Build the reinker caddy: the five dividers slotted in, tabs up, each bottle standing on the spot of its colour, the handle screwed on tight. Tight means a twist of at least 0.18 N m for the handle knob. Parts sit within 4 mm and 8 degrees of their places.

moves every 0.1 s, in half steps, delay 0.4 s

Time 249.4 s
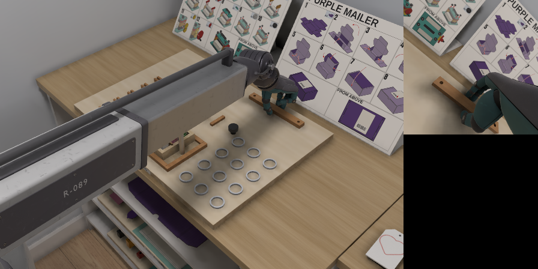C542 R542709507500600500575500566029t515525622i523570623m506569623r491531578l481532571e510654465

Ri500496500m500491497
Rm501491497
Ri500495500m502491497
Ri500494499m502492497
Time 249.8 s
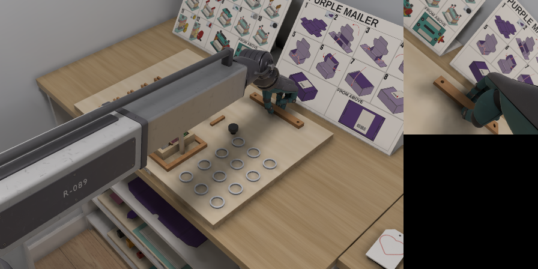C542 R542709507500600500575500566019t516532623i521566623m503565624r491531578l481532571e510654465

Rm502493497
hold
hold
R500476500
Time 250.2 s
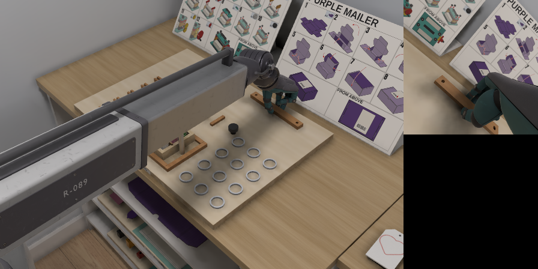C542 R542708507500600500575500566018t516532623i521565623m503563624r491531578l481532571e510654465

R498446499
R488420493m498501500
R473410488
R448418480500498500500m498502500
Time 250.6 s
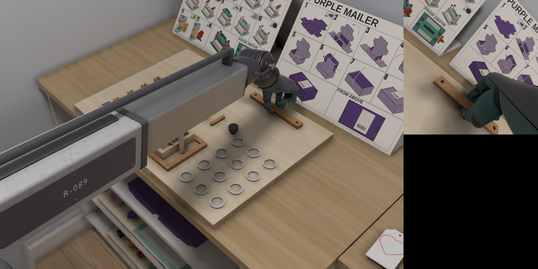C542 R542708507500600500575500566018t517531623i522564623m505563623r491531578l481532571e510654465

R428436475
R413460470499498502500m499499499
R405478469m501497499
R403486468
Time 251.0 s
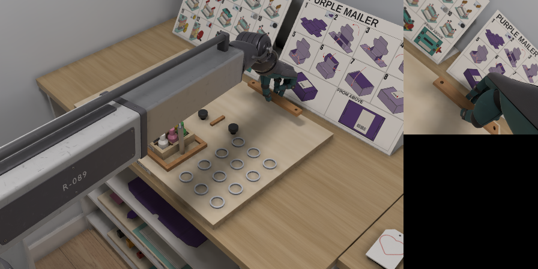C542 R539694506500600500575500566019t516530624i522563623m504563623r491531578l481532571e507641464

R403488468
R404490466499498502500
R403490468
R403488468
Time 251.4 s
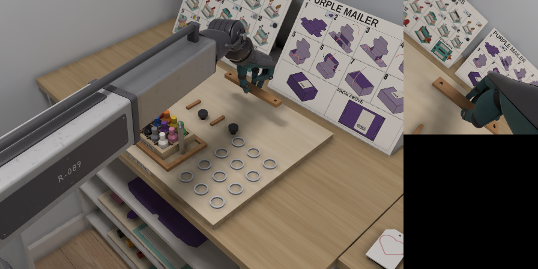C542 R521685500500600500575500567019t516530624i522563623m503564623r491531578l481532571e490633457

R403488468
R404488466497498501500
R401488467
R407488469499498502500
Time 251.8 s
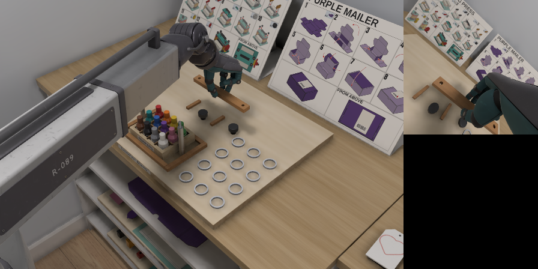C542 R500682494500600500574500567019t516530624i522563623m504564623r491531578l481532571e471631449

R411490469
R434496475
R459500485
R481502493
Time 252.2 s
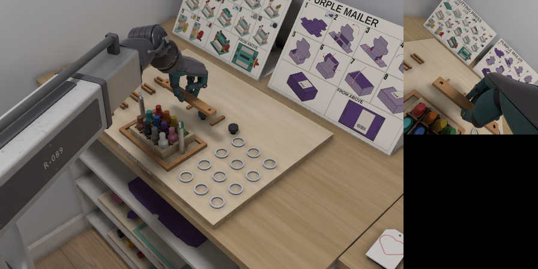C542 R479680487500600499574500568018t516530624i522563623m504564623r491531578l481532571e453628442

hold
hold
hold
hold
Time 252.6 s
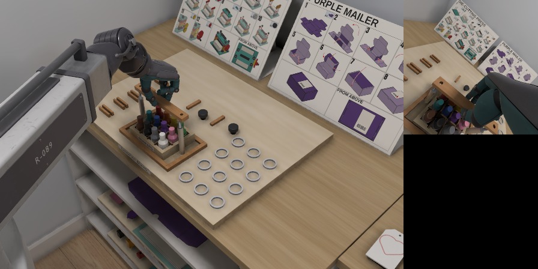C542 R464679482499600500573501568018t516530624i522563623m504564623r491531578l481532571e440627436

R506502502497502503500
R506506502494504504500
R506512502
R504516500
R503512499
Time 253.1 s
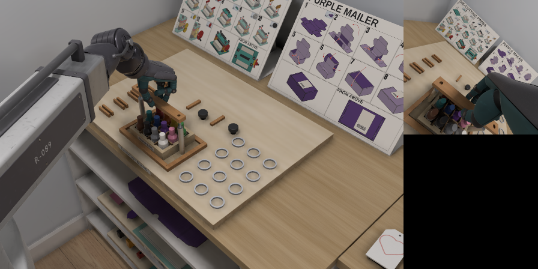C542 R463679481499600499573501568018t516530624i522563623m504564623r491531578l481532571e440627436

hold
hold
hold
R503508499499500502500
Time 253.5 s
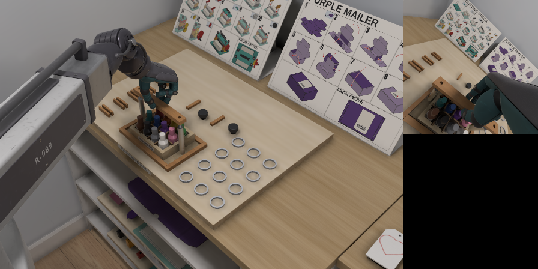C542 R464681482497600497574504567018t516530624i522563623m504564623r491531578l481532571e441628438

R503516499
R502518501
R502516501499500502500
R503510499
hold
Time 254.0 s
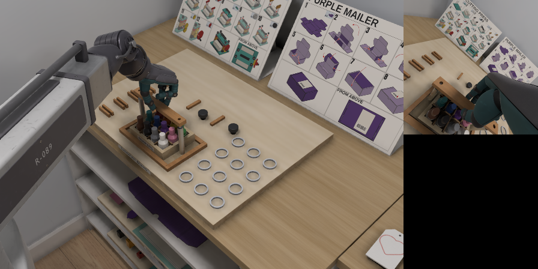C542 R464683482497600497574505567018t516530624i522563623m504564623r491531578l481532571e441629438

hold
Rt500504499i500498500m500499500
Rt499500500i500501500m499500500r500500499
Rt500499500m500501500r500500499
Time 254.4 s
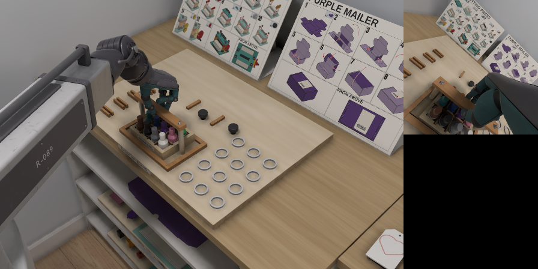C542 R464686482496600496574506567018t516530624i522563623m504564623r491531578l481532571e441632438

R503500499t500499500i500501500r500500501
Rt500499500i500501500m500501500r500500501
Rt500499500i500501500m500502500r500499500
Rt500495500i500505500m500505500r500500499
Rt500493499i501509500m501508500
Rm502508500
Rt499497499i501504500m502504500
Rt499499499i501500500
Rm501499500
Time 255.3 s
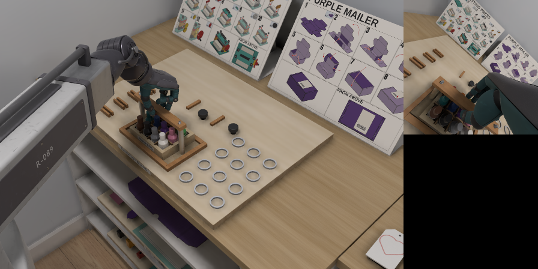C542 R464686482496600496574506567027t516526624i522568623m504568623r491531579l481532571e441632438

Ri501500500
hold
Rt500501500
hold
R505488504500496500500
R509466510500490500500
R518466526501480498500
R530490545503470499500
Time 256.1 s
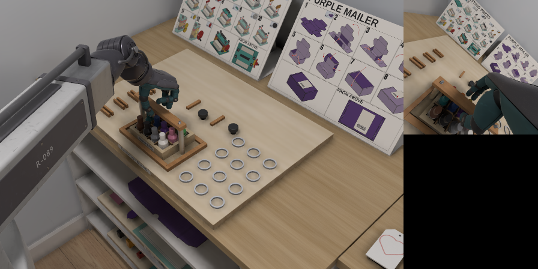C542 R464686482496600496574506567037t515521622i524573623m506573623r491531579l481532571e441632438

R543510557503464499500
R549518557503460499500
R557518547503460499500
R563518537504462500500
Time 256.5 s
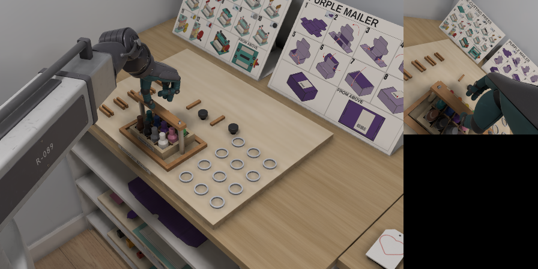C542 R465681485497600496569505572036t515522622i524573623m506573623r491531579l481532571e443628440

R569522528504462500500
R568530517504462500500
R558542511504462500500
R545558506504460501500
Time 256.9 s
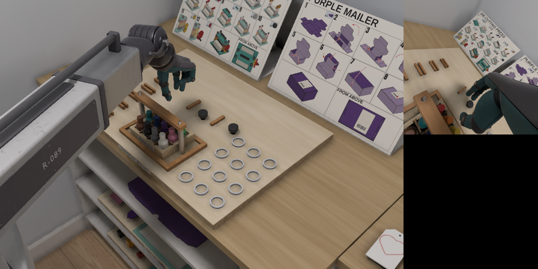C542 R475684496499600496547504588036t515522622i524573623m506573623r491531579l481532571e457631448

R529562502502464501500
R515556501503472499500
R504540500503482499500
R503518499
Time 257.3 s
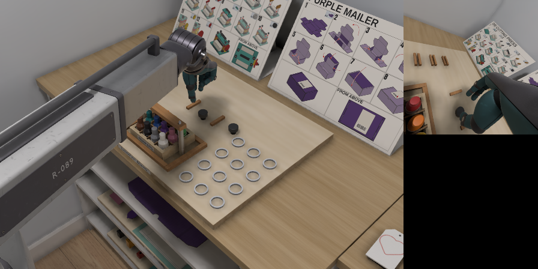C542 R488690501500600499520501598036t515522622i524573623m506573623r491531579l481532571e475637451

hold
hold
hold
R501510498
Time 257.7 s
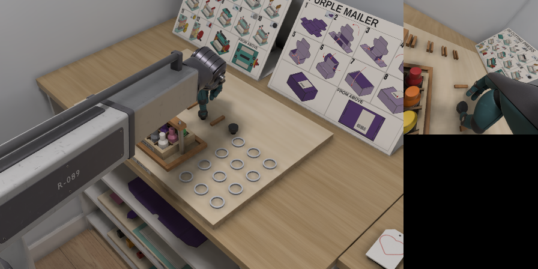C542 R491702502500600500499500600036t515522622i524573623m506573623r491531579l481532571e483647452

R499522497
R498524499
R500518500
R503510499
hold
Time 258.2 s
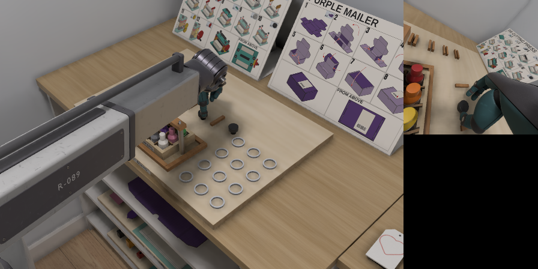C542 R491703502500600500498500600036t515522622i524573623m506573623r491531579l481532571e483648452

hold
R501500498
Rt500502500i500496500m500498500
Rt500506500i500492500m500494500
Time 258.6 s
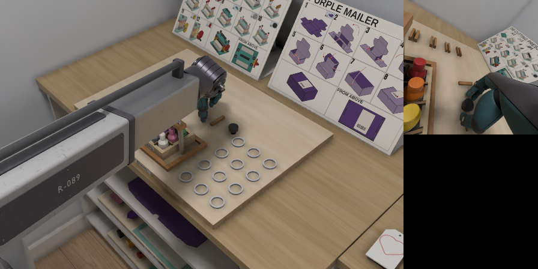C542 R491707502500600500499500600036t515522622i524573623m506573623r491531579l481532571e483652452

hold
Rt500505500i500492500m500495500
Rt500505500m500495500
Rt501507498i499495499m500497499r500500499l501500500
Rt503522491i498488497m500491496r500499496l501500497
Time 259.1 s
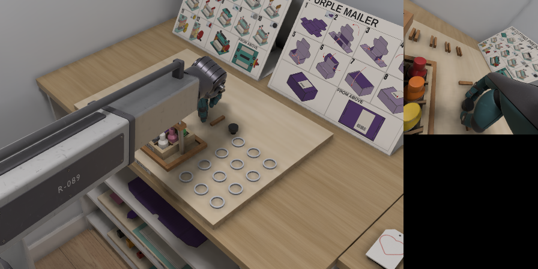C542 R491707502500600500499500600028t515526622i524568623m506569623r491531579l481532571e483652452

Rt505535483i497481494m499484492l502499496
R503500499499500502500t503527488i497484496m499487495r500499496
Rt503525489m499488495r500499496l502500496
Rr500499496l502499496
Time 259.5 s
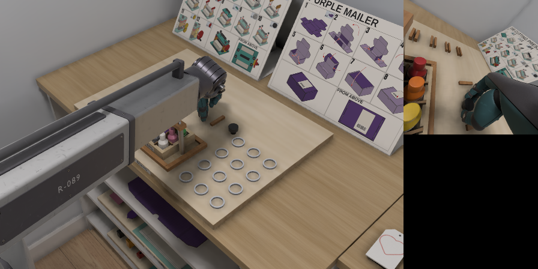C542 R491707502500600500499500600022t515528622i524564623m506565623r491531578l482532571e483652452

R501498498t503524490i498485496m500489495r500499496l501499496
Rt503523491i499486497m500490496r500499496l501499496
Rt503522491i499487496m500491496r500499496l501500497
Rt503521492r500499496l501500497
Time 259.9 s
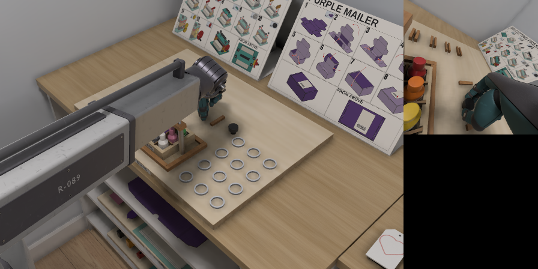C542 R491707502500600500499500600019t515530622i523564623m505564622r492530574l483531565e483652452

R503490499500492500500t502520492i497489497m501492497r500499496
R503474499500480500500m501493497r500499496l500500498
R500460500500470500500r500500496l500501499
R500456500500464500500t503521492l500501499
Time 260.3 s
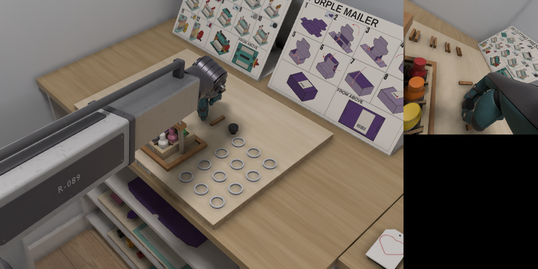C542 R491707501500600500499500600019t515529622i525563623m505564622r492529570l484530560e483652452

R498456499500462500500
R494458498500462500500t505525490i498486496m499489496r500501498
R488460498499462502500t505529488i498484496m499488495r500501498
R484462498499462502500t506531485i497482494m499486494r500501498
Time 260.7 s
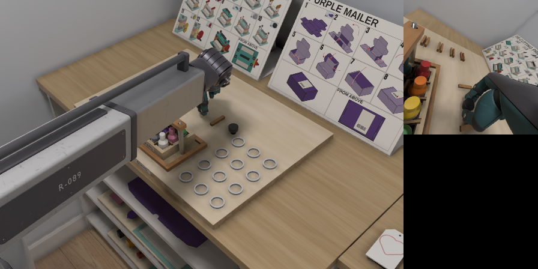C542 R491701502500600500483500598020t514529622i524563623m507564622r492528566l483530557e486648453

R480464497500462500500t505532485i497481494
R476466495500462500500t505531485i497482494
R472470496499462502500t505532484i497480493m500485493
R467474496499462502500
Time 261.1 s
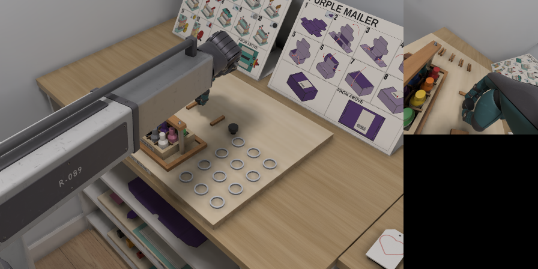C542 R489693501500600500456501590019t515530621i524563623m506564622r492529565l483531557e491641456

R466480494499462502500
R464482493499462502500t504528487i497482495m500487494
R463484495499462502500t504529486m499486494
R462488494500462500500t504524490i497484496m499489496
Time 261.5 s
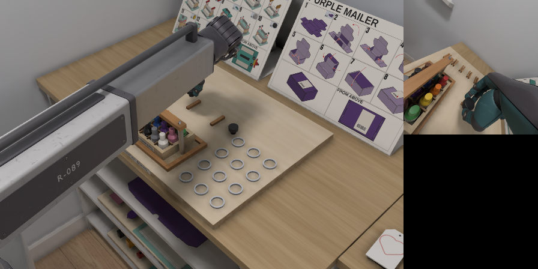C542 R483686501501600500433501574019t515530621i524564623m506564622r492529564l483531557e492634460

R462490494500462500500t503522491i497485496m500490496r499500498
R460490493500462500500t503517494i497488497m501492497
R460490493499462502500t502516494m500493497
R460490493499460502500t502515495i498489498
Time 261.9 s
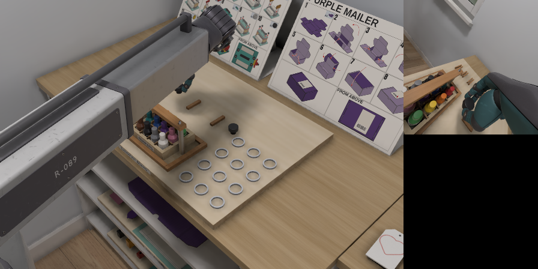C542 R475682499500600500415500552019t515531621i525564623m506565622r492529564l483531557e489631465

R462490494499462502500t503520493i498487497m500491497
R460490493500462500500t503523491i498485496m500490496
R462490494498462499500t504526489i497485496m500490496
R460490493498462499500
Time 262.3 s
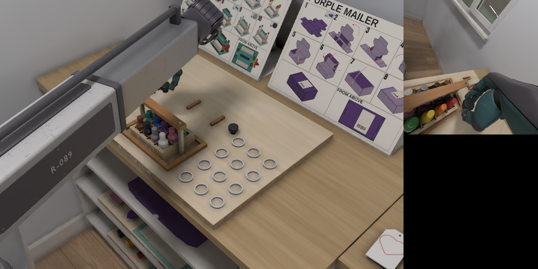C542 R466681498501600500404501527020t515530621i524564623m506565622r492529564l483531556e483629471

R463492495499464502500t503523491i497486497m500491497
R468496494499470502500
R478498496500480500500
R490500498500490500500t503522491i498487496m500492496
